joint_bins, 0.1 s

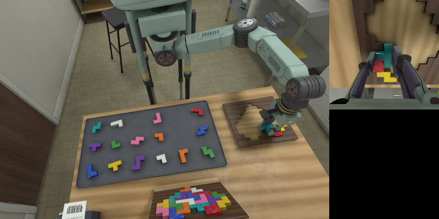R joints -81 104 85 83 76 96 88, 672 351 41, 0 0 -100, -100 2 0, 34. Torso joints 589. Base. Camera 942 -56 704, -56 0 -83, 14 98 -10

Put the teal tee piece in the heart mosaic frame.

128 128 128 128 128 128 128 55 128 128 128 128
